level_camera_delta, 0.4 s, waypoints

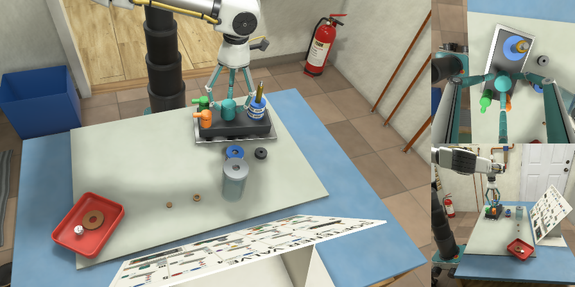R 64 579 640, 0 100 -1, -11 -1 -99, 48, tips 0 -31 200, 27 15 199, -26 15 199. Base. Camera 1484, 3 76 65, 100 -5 0

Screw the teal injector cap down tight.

R500500500501387500501t500500500i500500500m500500500
